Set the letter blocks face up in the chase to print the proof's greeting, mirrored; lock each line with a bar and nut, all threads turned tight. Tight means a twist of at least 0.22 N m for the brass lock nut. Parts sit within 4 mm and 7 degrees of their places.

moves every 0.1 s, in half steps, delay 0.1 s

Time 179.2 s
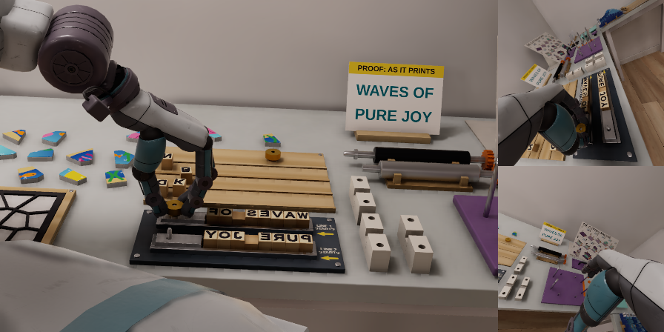C527 R593549418500600500538500593119t521486652i530630654m506630655e608548295 L476617455500600501406500465016t522463653i534427654m509424654e343533425

L501502504499562498500e501568510
L500502503497566500500
L498502504497572500500
L500502503498578501500
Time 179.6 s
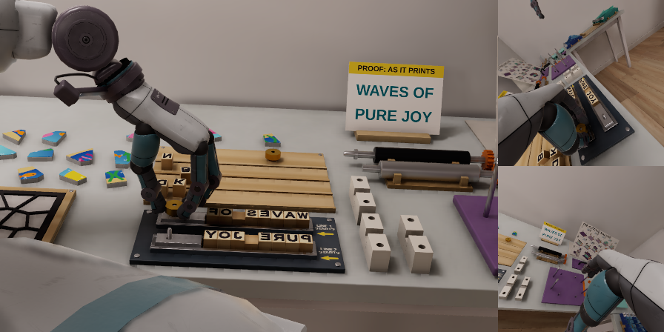C527 R593549418500600500538500593119t521486652i530630654m506630655e608548295 L476617455500600501400500510016t522463653i534427654m509425654e344544427

L503502503500584500500
L503502503498588501500e576532527
L503502503498592501500
L503502503500592503500e596512526
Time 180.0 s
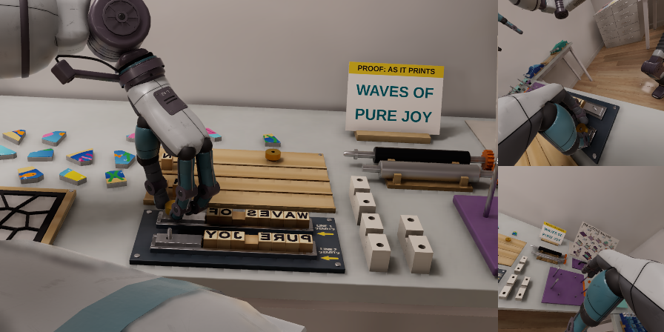C527 R593549418500600500538500593119t521486652i530630654m506630655e608548295 L476617455501600501423500563016t523463653i534427654m509425654e354553431

L501502502500592503500t499485496i499507498m499507497
L501500502500592503500e601494519
L503502500500592503500e600482515
L504500502501592504500
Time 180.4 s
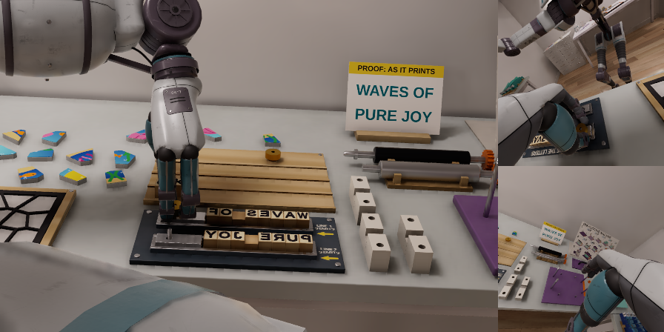C527 R593549418500600500538500593119t521486652i530630654m506630655e608548295 L476617455501600500476500597016t522462653i534427654m509425654e372555436

L503500500501588504500e583482505
L503502500500574503500
L503502500501554502500e545478501
L503502500501528502500
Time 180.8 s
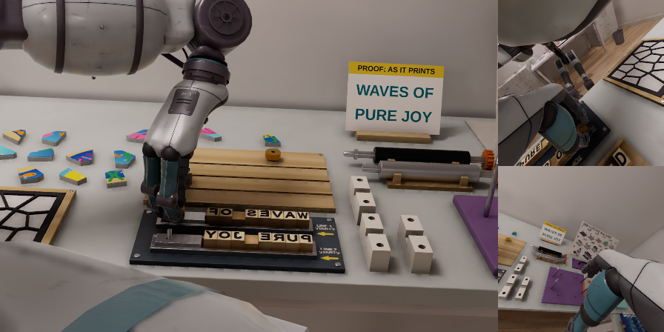C527 R593549418500600500538500593119t521486652i530630654m506630655e608548295 L476617455501600500531500595016t523462653i534427655m509425654e387552437

L502500499501510502500
hold
hold
L504500499498496501500t499490497i499505498m500505498
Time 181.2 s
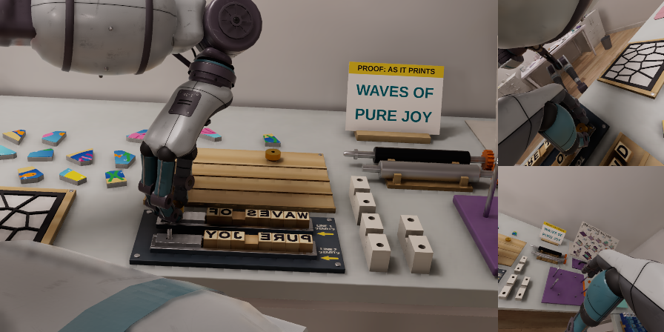C527 R593549418500600500538500593119t521486652i530630654m506630655e608548295 L476617456501600501539499592016t522462653i534427655m509425654e390550437

L506500498498490501500t500497499i500502499m500502499
L504502499498476501500t500501500i500499500m500499500e489498499
L504500499500458500500
L502500499500434500500i499499500m500498500
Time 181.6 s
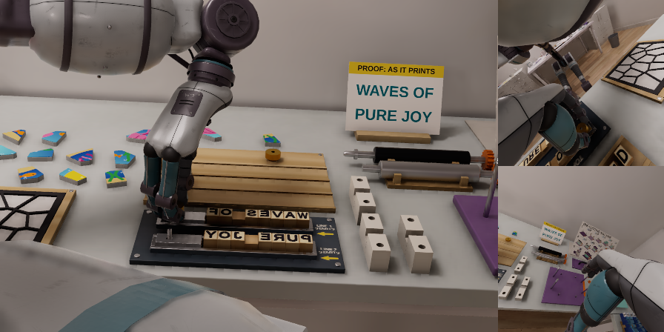C527 R593549418500600500538500593119t521486652i530630654m506630655e608548295 L476617455499600500528500596019t523464653i535426655m509424654e390550437

L500500500499416498500t500501500e425508496
L498500501499406498500t500503500i500498500m500496500
L500500500500404497500t500505500i500493500m500494501e402496487
L500500500500404497500t500506500i499491499m500495500
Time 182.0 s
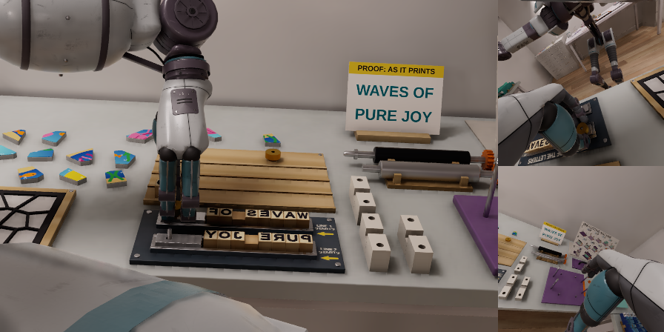C527 R593549418500600500538500593119t521486652i530630654m506630655e608548295 L476617455498600500470499595024t522467653i535423655m509421654e377551436

L498498501500404497500t499502500i499494500m500497500e395486476
L497500500500402497500t499499500i500498500
L498498501500404497500t500497500e407474472
L497500500499410496500t500498500i500501500e420464471
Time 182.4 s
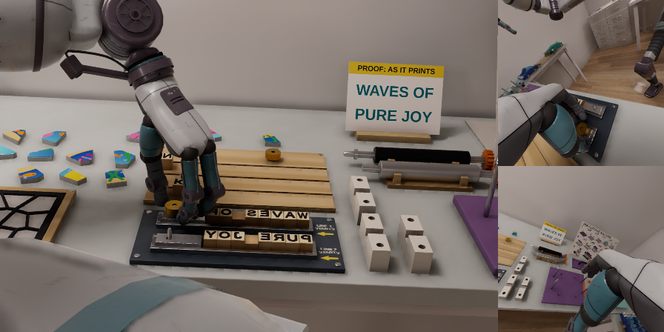C527 R593549418500600500538500593119t521486652i530630654m506630655e608548295 L476617455498600500416498555033t521469653i534416655m509417654e358548432

L498500501502416496500
L500500500502426496500
L500500497500434497500e473446481
L499500498502440499500
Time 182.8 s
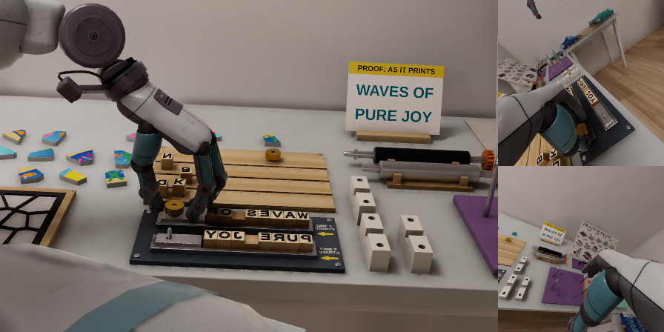C527 R593549418500600500538500593119t521486652i530630654m506630655e608548295 L476617456499600499400499502031t522468653i534417655m509417654e346540427

L500500500502442499500
L499502498502444499500e492488494
L497500500501442502500e492514499
L497502500501440502500
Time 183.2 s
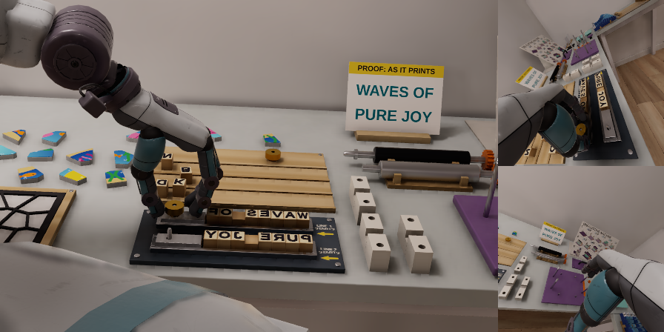C527 R594549418500600500538500593119t521486652i530630654m506630655e608548295 L476617455500600499408500462031t522468653i534417655m509417654e344531425

L501500502503436500500
L501498502503430500500
L501498502501422502500e540494516
L500500500501414502500
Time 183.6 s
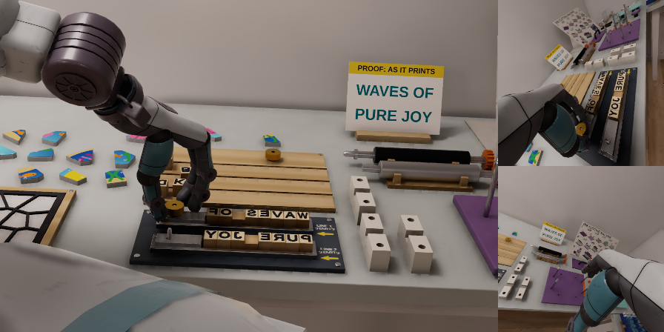C527 R593549418500600500538500593119t521486652i530630654m506630655e608548295 L476617456500600499435499424031t522468653i534417655m509417654e346534426

L502500499501408502500e585488525
L502500499501404502500
L501498502503402503500e603488525
L500500500501402504500
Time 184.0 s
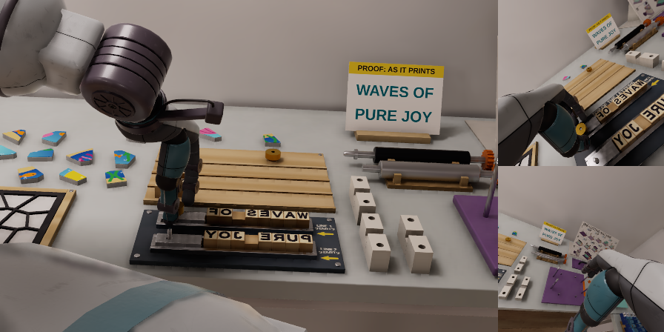C527 R593549418500600500538500593119t521486652i530630654m506630655e608548295 L476617456501600499494499400031t522468653i534417655m509417654e359532431

L502500499501404504500t500497500i500503500m500502500e608498518
L502502499498404504500t500495500i500505500m500504500e602506515
Re500498500 L502500499498412504500i500505500m500504500e593494507
L500502497498430504500t500496500i500505500m500504500
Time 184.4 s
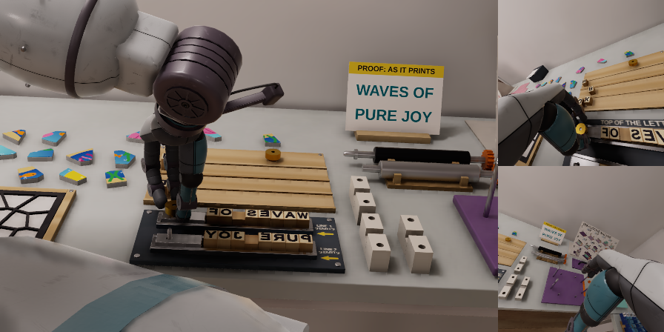C527 R593549418500600500538500593119t521486652i530630654m506630655e608548295 L476617456502600500551499414026t522466653i534419655m509419654e379532434

L499500498501450504500t500496500i500505500m500504500
L499498498500468503500t500501500i500505500m500504500
L499500498500492503500t500498500i500501500m500501500
L500500500498518501500t501490497i499504498m500502498e492490499
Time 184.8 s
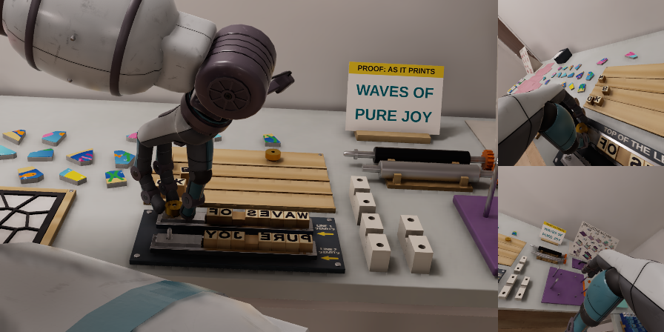C527 R593549418500600500538500593119t521486652i530630654m506630655e608548295 L476617456501600500581500441020t521464653i534425655m509423655e389534435

L500500500498546501500t502483495i498506497m500505497
L500500500500570500500t502482495i498508497m500507497e447478493
L497500500500586500500
L497500500500592500500e413486488
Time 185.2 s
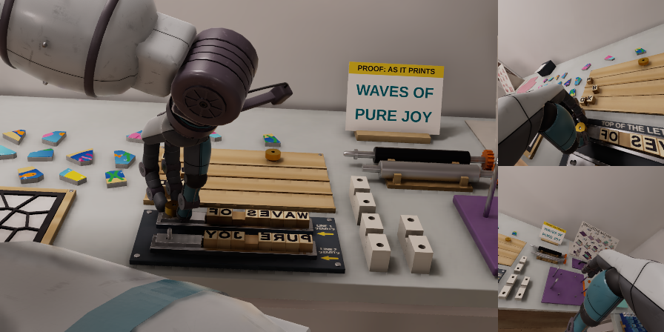C527 R594549418500600500538500593119t521486652i530630654m506630655e608548295 L476617455499600500555500416016t523461653i533425654m509424653e384531435

L498500501500592500500t500484495
L498500501500592497500e402500481
L500500503500592497500
L498500504499592498500e403506476
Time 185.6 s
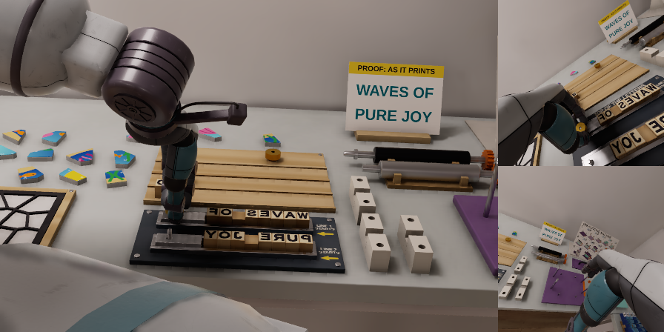C527 R593549418500600500538500593119t521486652i530630654m506630655e608548295 L476617455499600500494500400016t523461653i533426654m509424653e367529432

L498502504499592498500
L500502503499590498500e424508476
L500502503499586496500
L500502503497576497500t498484495
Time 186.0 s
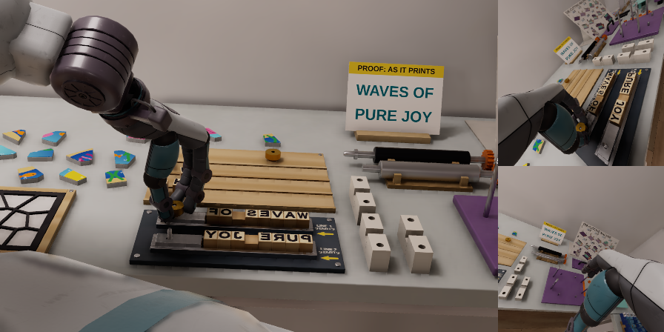C527 R593549418500600500538500593119t521486652i530630654m506630655e608548295 L476617455498600500436499423015t523461653i533426654m509425653e350531427

L500502503499568498500e477502491
L501502504499564498500
L501502504499560498500
L503502503499560498500
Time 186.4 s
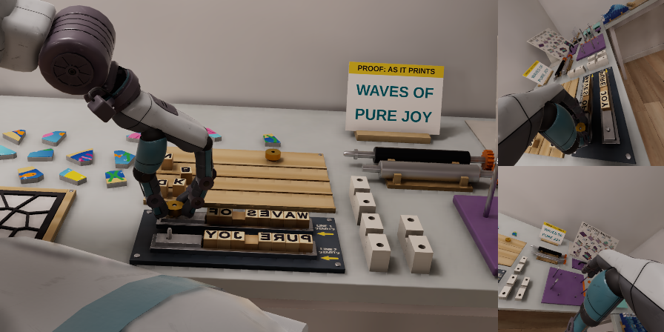C527 R593549418500600500538500593119t521486652i530630654m506630655e608547295 L476617455499600500408499461015t523461653i533426654m509425653e344531425

L503502503499562498500e495572510
L504502502499566498500e502602514
L503502503499568498500
L503500503499576498500
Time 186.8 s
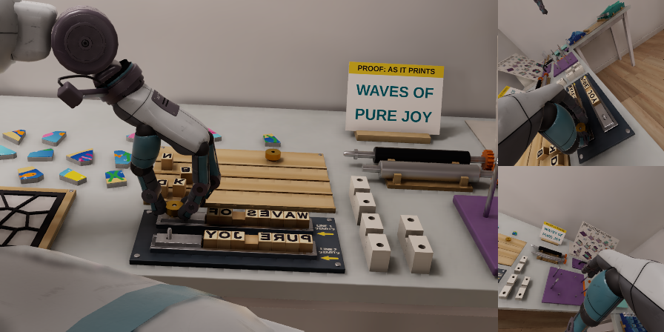C527 R593549418500600500538500593119t521486652i530630654m506630655e608548295 L476617455499600500400499498015t523462653i533426654m509425653e344544427

L504500502498584501500t497483495m500504499
L506500500498590501500
L506500500498592501500e586526526
L506500500497594500500
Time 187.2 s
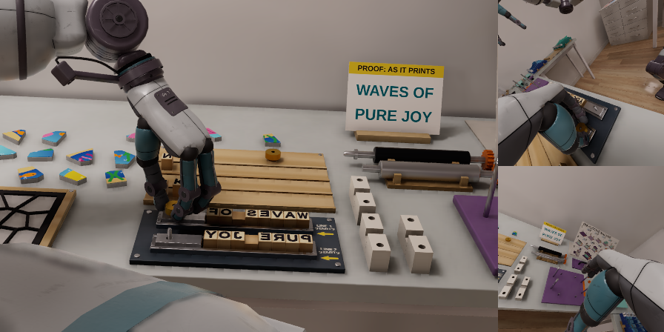C527 R593549418500600500538500593119t521486652i530630654m506630655e608548295 L476617455499600501414499552015t522461653i533426654m509425653e353554431

L504500499498594501500e599506523
L506500498498592501500
L506500498500592503500e601484516
L506500498500594503500e596478510
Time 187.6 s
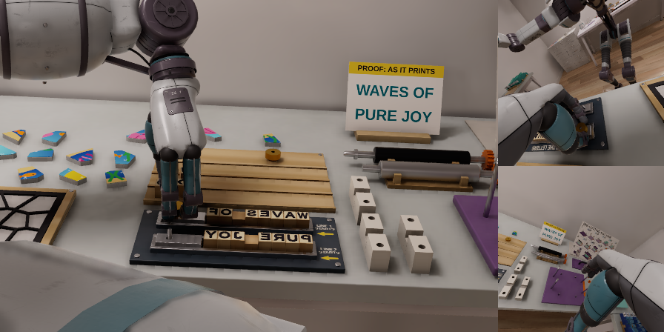C527 R593549418500600500538500593119t521486652i530630654m506630655e608548295 L476617456501600500463500593015t521461653i533426654m509425654e371557435

L505500496501594502500
L505500496501580502500e572484504
L505500496500562503500e559464502
L505500496500538503500
